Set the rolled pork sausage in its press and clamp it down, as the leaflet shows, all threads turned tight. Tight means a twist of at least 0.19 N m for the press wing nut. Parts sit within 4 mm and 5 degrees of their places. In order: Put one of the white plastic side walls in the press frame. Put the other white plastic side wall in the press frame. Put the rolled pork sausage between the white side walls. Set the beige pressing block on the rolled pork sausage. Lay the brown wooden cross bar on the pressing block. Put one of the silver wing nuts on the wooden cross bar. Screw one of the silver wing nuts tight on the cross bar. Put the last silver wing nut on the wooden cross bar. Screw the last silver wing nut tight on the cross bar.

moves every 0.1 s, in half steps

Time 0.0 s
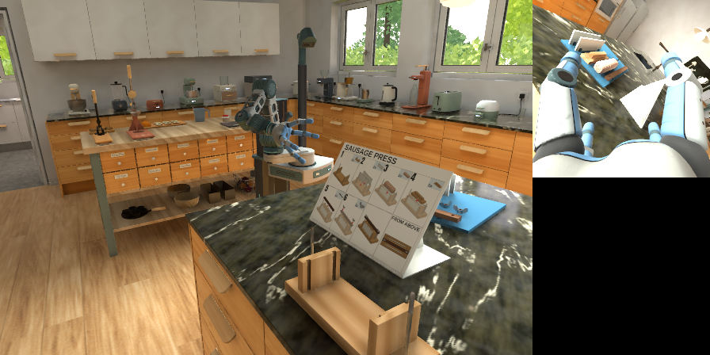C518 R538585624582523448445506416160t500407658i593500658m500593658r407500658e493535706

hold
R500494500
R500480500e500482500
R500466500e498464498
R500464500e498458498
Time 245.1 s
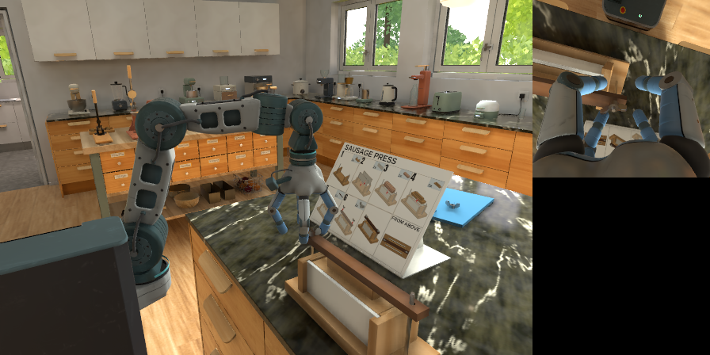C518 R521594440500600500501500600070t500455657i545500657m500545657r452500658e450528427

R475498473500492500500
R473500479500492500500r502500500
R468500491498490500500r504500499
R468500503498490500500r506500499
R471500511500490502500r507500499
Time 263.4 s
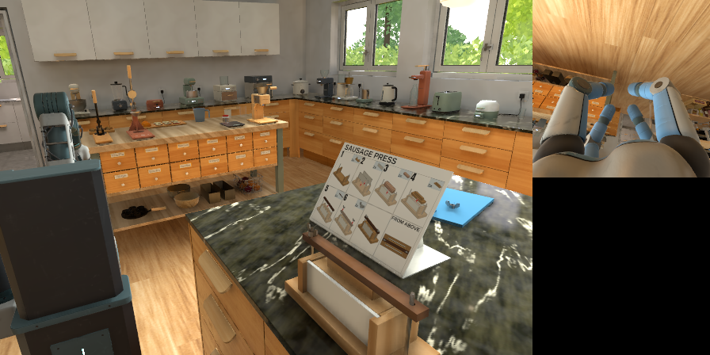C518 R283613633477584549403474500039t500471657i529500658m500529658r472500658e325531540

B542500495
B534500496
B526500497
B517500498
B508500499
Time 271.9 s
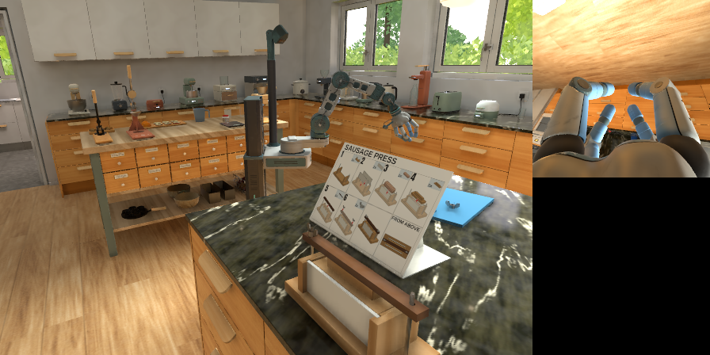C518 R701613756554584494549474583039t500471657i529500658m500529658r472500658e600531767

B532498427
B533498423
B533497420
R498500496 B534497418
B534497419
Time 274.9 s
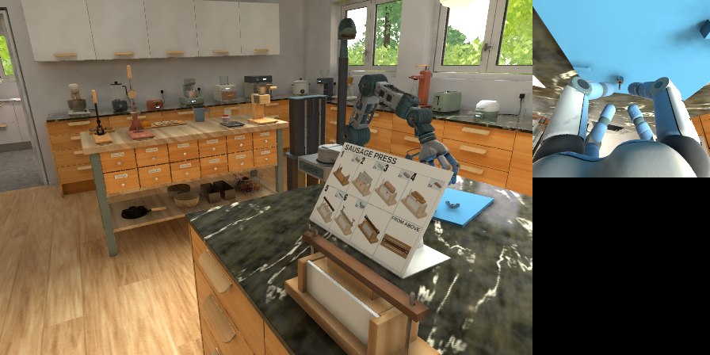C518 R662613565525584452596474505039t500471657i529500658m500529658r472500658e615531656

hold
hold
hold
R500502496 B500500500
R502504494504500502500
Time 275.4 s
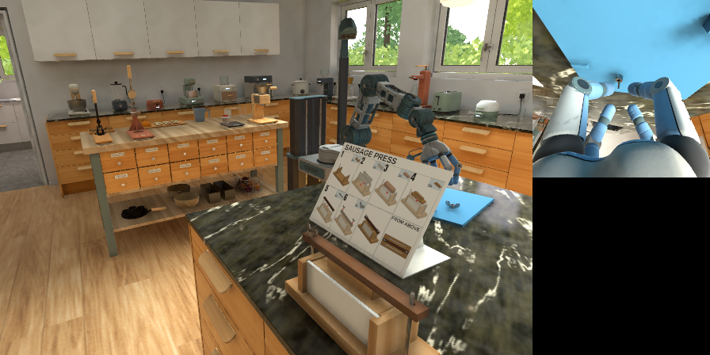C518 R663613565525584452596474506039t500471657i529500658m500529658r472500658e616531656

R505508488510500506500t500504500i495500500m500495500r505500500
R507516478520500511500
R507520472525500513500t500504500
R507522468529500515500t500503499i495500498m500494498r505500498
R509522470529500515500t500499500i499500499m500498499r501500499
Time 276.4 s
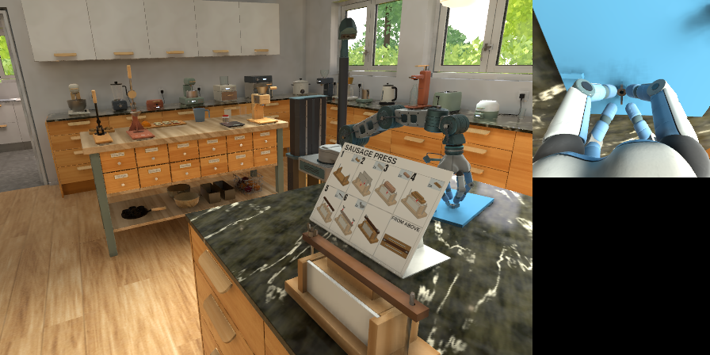C518 R666625555506599490600494499029t500476657i524500658m500524658r476500657e629563625

R500532496502500502500t500504501i495500500m500495500r504500500
R502524498m500494500r505500500
R500516500t500505500i495500500m500494500r505500500
Rt500504500i495500500m500495500r505500500
Rt500505498i494500498m500494497r506500498
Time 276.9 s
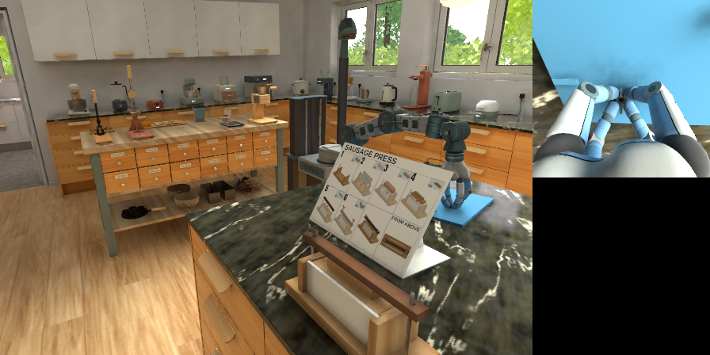C518 R666630555505599491600495499017t500482658i518500657m500518658r481500657e630566624

Rt500508496i489500494m500488493r512500494
Rt500511493i483500490m500482489r517500490
R500504498t500510494i484500491m500483491r516500491
R496502504t500510495i485500492
R489502518
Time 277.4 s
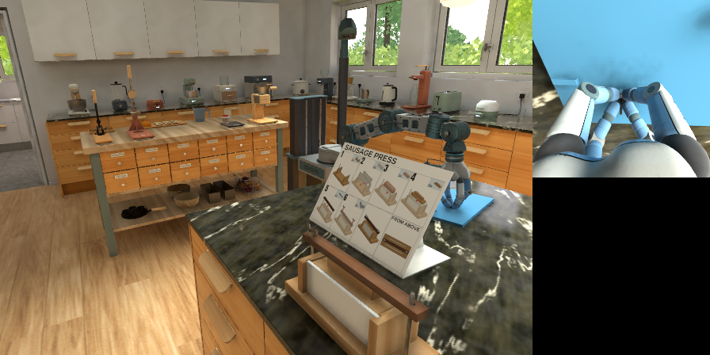C518 R666630555505599491600495499013t500484656i516500656m500516657r483500656e629565625

R483500529
R480500537
R483500529
R491500518t500506498i491500496m500489495r510500495
Rt500503498i495500497m500494497r506500497
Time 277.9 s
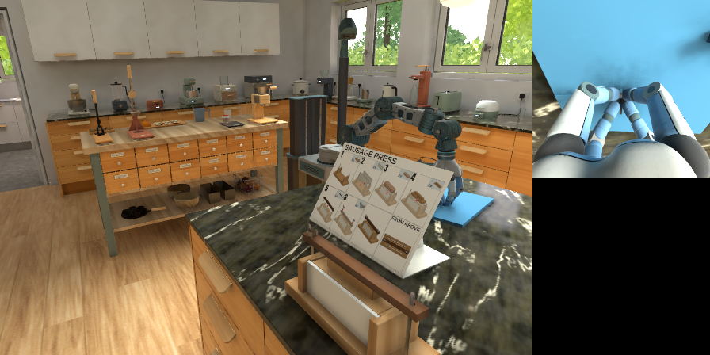C518 R662630562505599490600495499014t500484656i516500656m500516657r483500656e626553631

Rt500501500i499500500m500499500r501500500
Rt500498500i502500500m500502500r498500500
Rt500496500i504500500m500504500r496500500
hold
hold
hold
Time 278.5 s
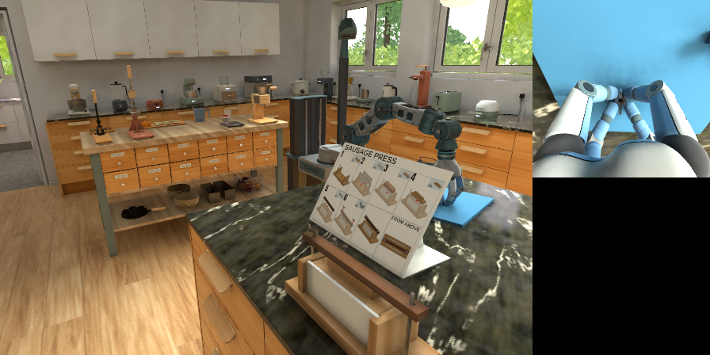C518 R663630562505599491600495499022t500480656i519500656m500521657r479500657e627553631

Ri502500500
R500502498504500502500t500499500
R502504494514500507500
R502506496518500509500m500501500
R500506498512500507500t500499500i501500501r499500500
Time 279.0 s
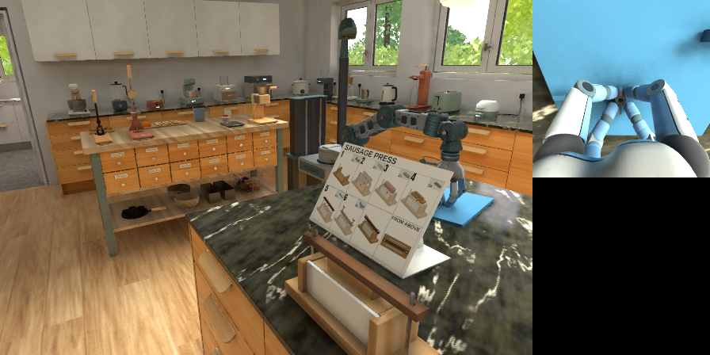C518 R663630561500600499600500499023t500479656i521500656m500521657r479500657e629561626

Rt500499501m500502500
hold
Rm500502500
Rt500503501i498500501m500498501r503500501
hold
Rt500504501i497500501m500497501r503500501
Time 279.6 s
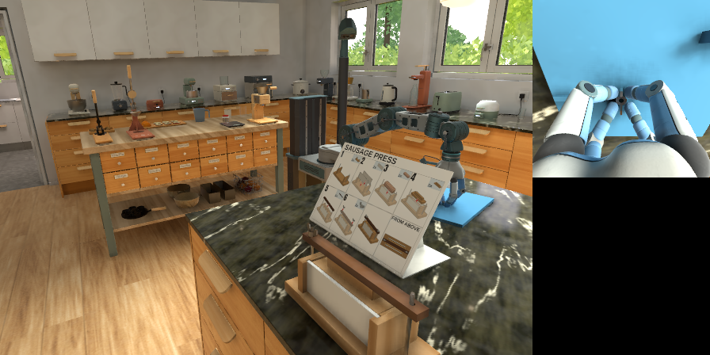C518 R663630562500600500600500498021t500481657i520500657m500521657r480500657e629563625

Rt500505500i496500500m500496500r504500500
Rt500505500i495500500m500495500r505500500
Rt500501500i495500500m500499500r505500500
Rt500504498i495500497m500494497r506500497
Rt500508495i488500493m500487493r512500493
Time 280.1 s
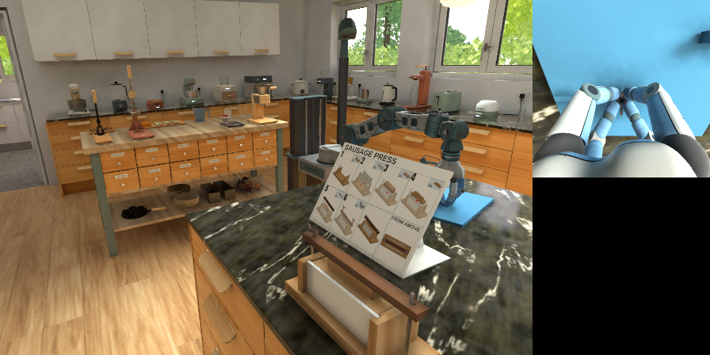C518 R663630562500600500600500498015t500484658i517500658m500518658r483500658e629563625

Rt500513493i482500489m500481489r518500489
Rm500482490
Rt500511494i484500491m500483491r517500491
hold
hold
R494492502500502500500
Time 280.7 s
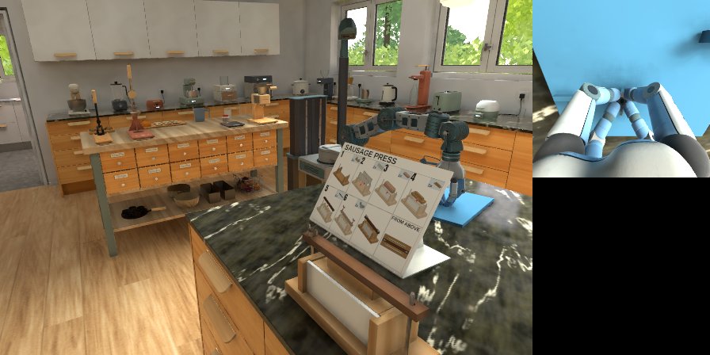C518 R663630562500600500600500498013t500485657i516500657m500518657r484500657e629563625

R486476505498506498500
R463452510492514496500
R441438519486520491500
R425438527480524489500
R417446530478526489500
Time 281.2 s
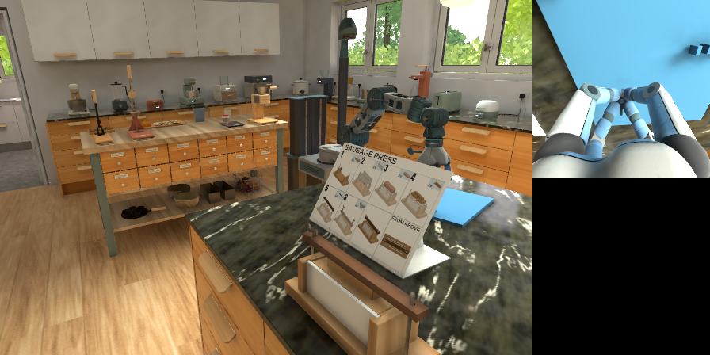C518 R650618566506599487598492483013t500485657i516500657m500518657r484500657e620543637

R412456532478526489500
R412462534476526491500
R410464534476526491500
R410466534476526491500
R406468534478528493500
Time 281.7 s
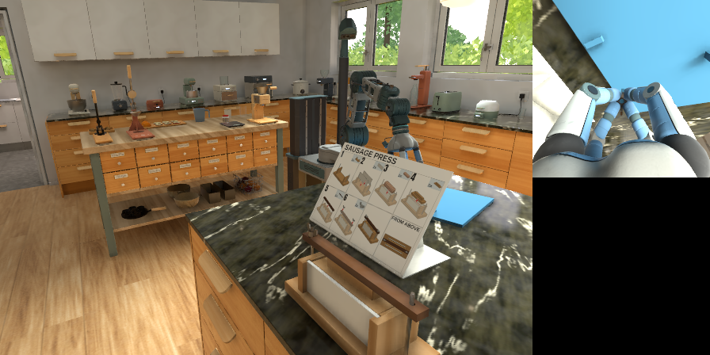C518 R627608573509593464590477464013t500485657i516500657m500518657r484500657e605527662

R404468534480528493500
R402470536484528495500
R398470533488528497500e485498573
R400472533494528500500
R402472534500528500500
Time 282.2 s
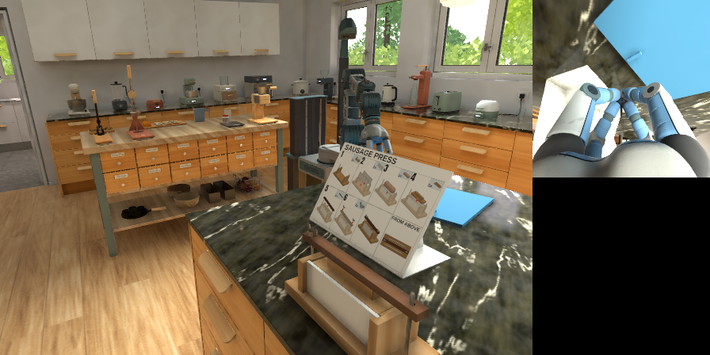C518 R601599582501587451578468446013t500485657i516500657m500518657r484500657e599525683

R398474531504530500500
R398474531504530500500
R400474531504530500500
R398474531502530500500
R396476531502530500500
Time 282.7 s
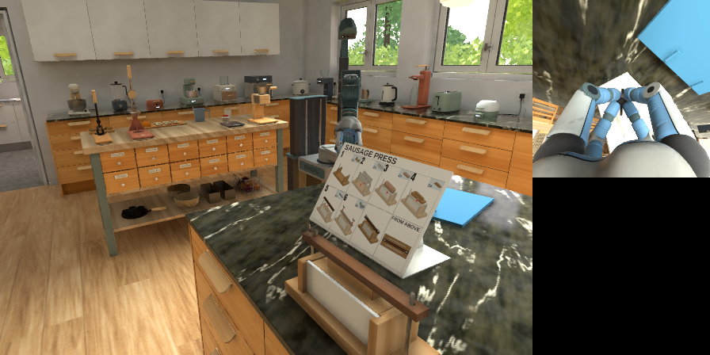C518 R574593591489588454560469426013t500485657i516500657m500518657r484500657e597527691

R398478531502530500500
R398478533502530500500
R398478531502528500500
R398478531502528500500t500510495i484501491m500482490r517501491
R398480531502530500500
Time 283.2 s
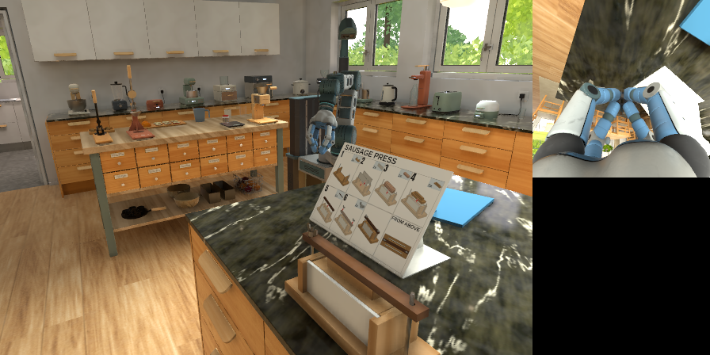C518 R547587600478589459539470413013t500485657i516500657m500518657r484500657e596528691

R398480533500530500500
R398482533500530500500
R396482533500528502500
R396484531500528502500
R398484531498530500500
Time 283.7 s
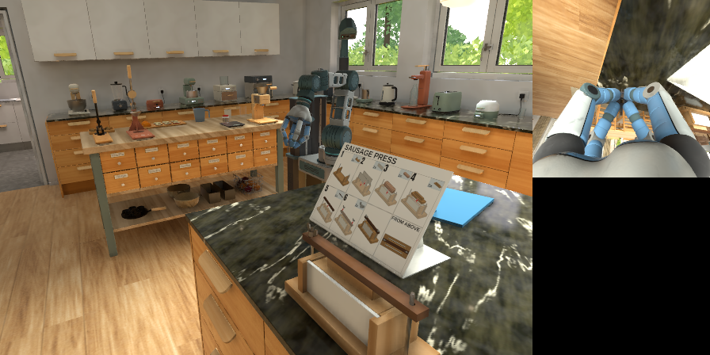C518 R520582609469589466515469406013t500485657i516500657m500518657r484500657e590527685

R398484533498530500500
R396486533496528500500
R396486533496528500500
R396486533496528500500
R398488533496528502500
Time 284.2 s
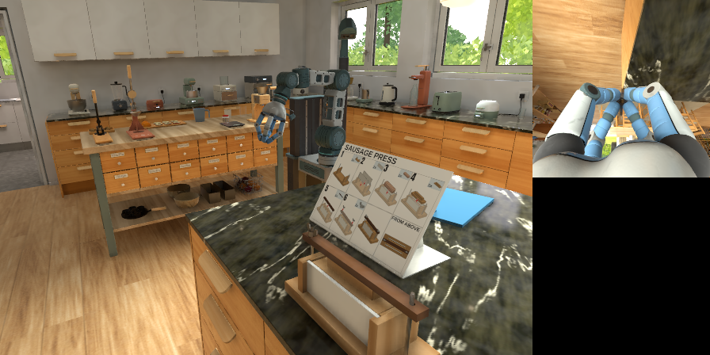C518 R492579618462588473490467406013t500485657i516500657m500518657r484500657e578525678

R398490531494528502500
R403492530494526502500
R423494524494522500500
R449496518496514500500
R476496509498506502500
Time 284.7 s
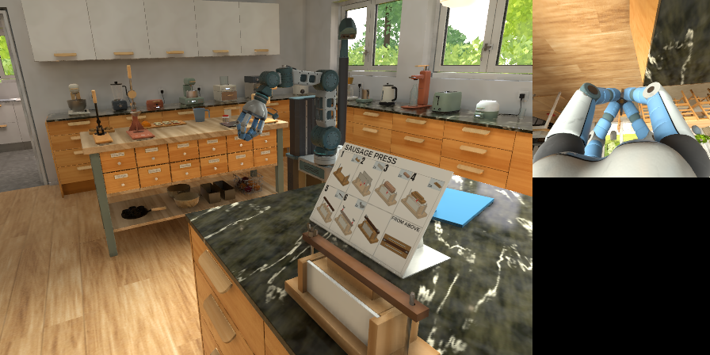C518 R472577625457587477473463411013t500485657i516500657m500518657r484500657e565525674

R494498502500502502500
hold
R502500500
hold
B499500502
Rt500509496i483501491r517501491 B498500506
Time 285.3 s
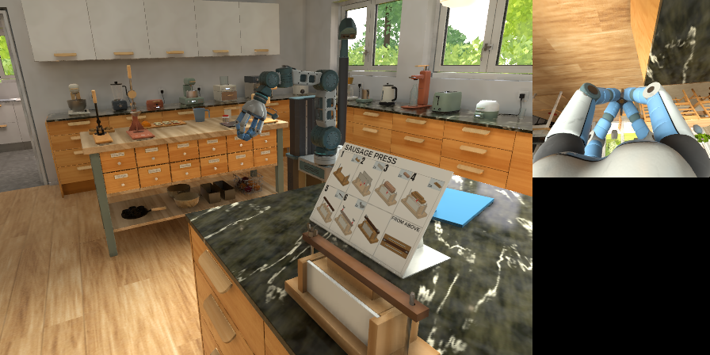C518 R472577625456587477472463411013t500485657i516500657m500518657r484500657e564525674

Ri483501491r517501491 B496500513
Ri484501491r517501490 B493500520
Rt500510495i484501491r517501490 B490500528
R500500500i484501491r517501491 B488500534
R502500498i484501491r517501491 B486499540
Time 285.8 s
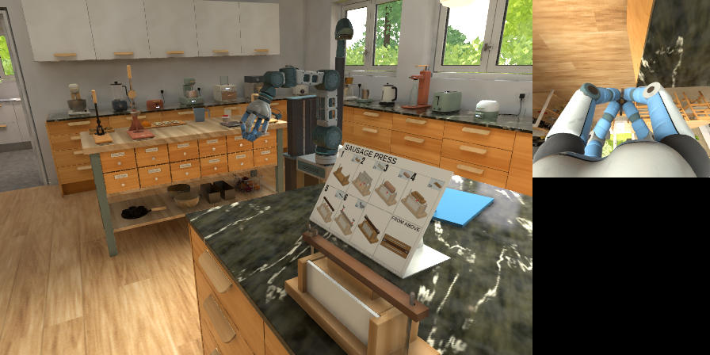C518 R479577621459587473480463409013t500485657i516500657m500517657r484500657e566525677

Ri484501491r517501491 B484499545
Ri484501491r517501491 B481499551
Ri484501491r517501491 B479499555
Ri484501491r517501491 B478499561
Ri484501491r517501491 B477499566
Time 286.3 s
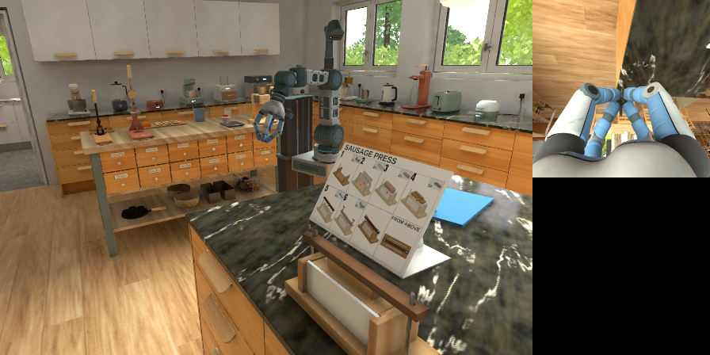C518 R496577612465587466498463407013t500485657i516500657m500517657r484500657e571525685

Ri484501491r517501491 B475498570
Ri484501491r517501491 B473498574
R502498500i484501491r517501491 B472498576
Ri484501491r517501491 B472498578
Ri484501491r517501491 B471498580
